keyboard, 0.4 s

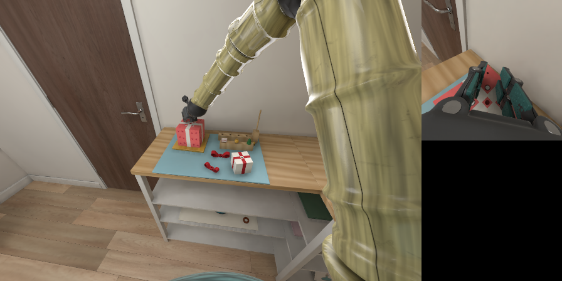R -134 369 762, -33 56 76, 92 0 40, 30. Camera 543, 0 58 81, 100 0 0

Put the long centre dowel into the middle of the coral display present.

> d42 r27 s7 e1
